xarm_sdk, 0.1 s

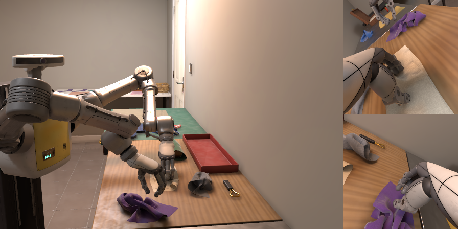R 612 -99 74, 8 8 -99, 99 8 8, 22, tips 15 31 135, 25 70 135, 7 70 135, -11 70 131. L 561 175 17, 1 -1 -100, -42 91 -1, 62, tips 12 -12 134, 25 -90 136, 7 -90 135, -12 -91 132. Base. Camera 990 -1066 571, -30 93 -21, 95 31 1
right.set_servo_cartesian([612.2, -98.7, 74.1, 175.2, -4.2, 94.8])
right.set_gripper_position(180)
right.move_thumb(15.4, 31.5, 134.6)
right.move_index(25.2, 69.7, 135.2)
right.move_middle(6.6, 69.5, 135.2)
right.move_ring(-11.5, 70.1, 131.4)
left.set_servo_cartesian([560.8, 174.6, 17.2, -179.1, 0.2, -155.4])
left.set_gripper_position(505)
left.move_thumb(12.3, -12.3, 133.9)
left.move_index(25.3, -90.2, 135.7)
left.move_middle(6.6, -90.0, 135.2)
left.move_ring(-11.5, -90.6, 131.7)
base.move(0.0, 0.0, 0.0)

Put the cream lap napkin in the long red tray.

right.set_servo_cartesian([612.6, -98.6, 73.8, 175.2, -4.2, 94.8])
right.set_gripper_position(184)
right.move_thumb(14.9, 31.2, 134.7)
left.set_servo_cartesian([561.2, 174.9, 14.5, -179.1, 0.2, -155.4])
left.move_thumb(12.1, -12.0, 133.9)
left.move_index(25.3, -90.5, 135.6)
left.move_middle(6.6, -89.6, 135.1)
left.move_ring(-11.6, -91.1, 131.7)
base.move(0.0, -0.1, 0.0)
